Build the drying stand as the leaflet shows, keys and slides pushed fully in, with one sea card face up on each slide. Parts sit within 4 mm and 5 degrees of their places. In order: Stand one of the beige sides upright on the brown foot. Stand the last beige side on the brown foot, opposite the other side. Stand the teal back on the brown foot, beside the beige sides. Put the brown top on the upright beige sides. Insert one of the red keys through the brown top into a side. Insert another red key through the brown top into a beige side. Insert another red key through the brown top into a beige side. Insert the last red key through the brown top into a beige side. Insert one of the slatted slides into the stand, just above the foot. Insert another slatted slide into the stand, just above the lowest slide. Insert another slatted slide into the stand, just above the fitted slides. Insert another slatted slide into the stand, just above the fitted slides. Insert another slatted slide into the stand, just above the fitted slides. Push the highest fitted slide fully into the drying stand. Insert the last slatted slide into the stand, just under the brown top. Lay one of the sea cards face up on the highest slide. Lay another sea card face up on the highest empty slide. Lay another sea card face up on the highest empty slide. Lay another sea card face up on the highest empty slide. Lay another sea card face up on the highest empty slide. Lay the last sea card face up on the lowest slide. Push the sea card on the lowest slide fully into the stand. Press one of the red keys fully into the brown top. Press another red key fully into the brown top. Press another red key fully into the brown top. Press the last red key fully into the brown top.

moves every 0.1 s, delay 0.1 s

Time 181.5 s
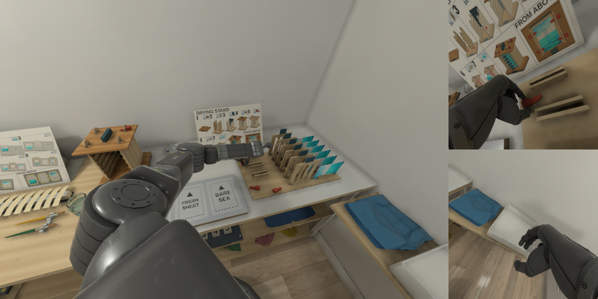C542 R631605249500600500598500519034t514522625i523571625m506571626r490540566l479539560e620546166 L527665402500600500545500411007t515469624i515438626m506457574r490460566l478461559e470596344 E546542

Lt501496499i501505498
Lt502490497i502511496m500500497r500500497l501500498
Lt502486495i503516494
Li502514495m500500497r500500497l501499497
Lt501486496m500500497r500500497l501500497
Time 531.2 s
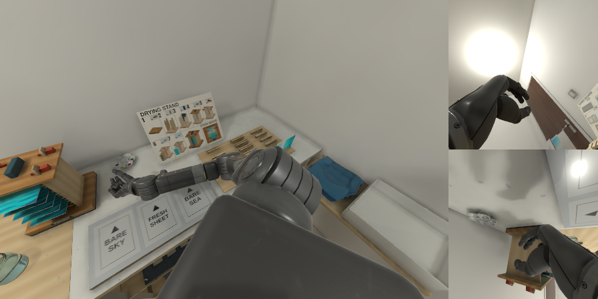C547 R388634343419479555461589476030t515524624i524569625m506569626r490541566l478539559e511615338 L342619160404500528496599485013t515467624i524439626m506439625r490460566l478461560e460631152 E437546

R532487528489514509500
R533486528489514509500e528505497
R533486527489513509500e527504496
R534487526488514509500
R534486525488514509500
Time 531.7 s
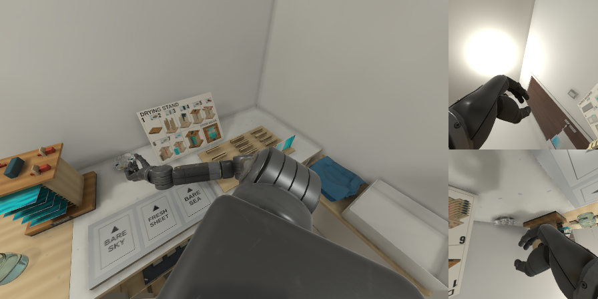C547 R404628356436481575443577471030t515524624i524569625m506569626r490541566l478539559e523616337 L342618160404500528496599485013t515467624i524439626m506439625r490460566l478461560e460631152 E437546

R535486525488514509500
R536486525488514508500
R537486524488514508500
R537486523488514508500
R538487523489514508500
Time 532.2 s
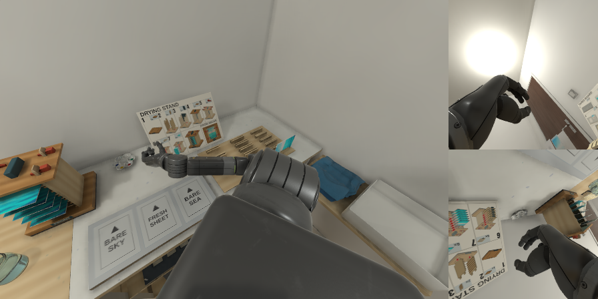C547 R423621370459492591425560472030t515524624i524569625m506569626r490541566l478539559e536614337 L342618160404500528496599485013t515467624i524439626m506439625r490460566l478461560e460631152 E437546

R539487523488514508500
R539487522488514508500
R540487521488514508500
R542488521488514508500
R544488522488515507500e525491494
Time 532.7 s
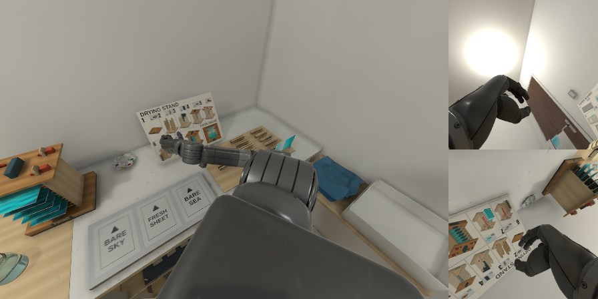C547 R447615383484510598411542481030t515524624i524569625m506569626r490541566l478539559e552608337 L342618160404500528496599485013t515467624i524439626m506439625r490460566l478461560e460631152 E437546

R544489521488515507500
R545490521488515508500
R545491521488514508500
R547491521488514508500
R548491521488514507500
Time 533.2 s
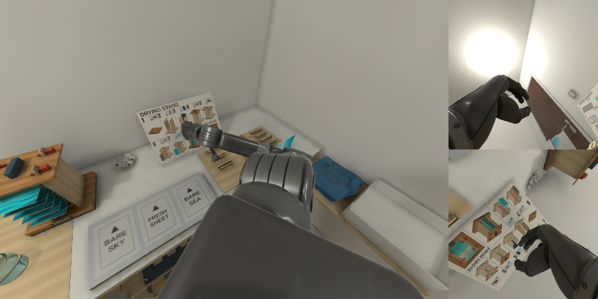C547 R471611393505531595404526497030t515524624i524569625m506569626r490541566l478539559e565604332 L342618160404500528496599485013t515467624i524439626m506439625r490460566l478461560e460631152 E437546

R549492521488514507500
R549494520488514508500
R551495520487514508500
R551496520488514508500
R552497520488514508500e507503488
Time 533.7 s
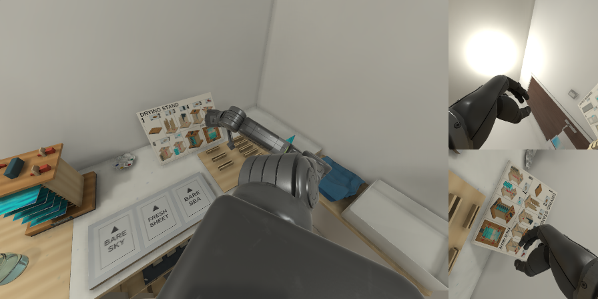C547 R497608404521553582402514516030t515524624i524569625m506569626r490541566l478539559e573603324 L342618160404500528495599485013t515467624i524439626m506439625r490460566l478461560e460631152 E437546

R553499519488514508500
R553500518488513508500
R554501517488514508500
R553503516488514509500
R553505515488513509500
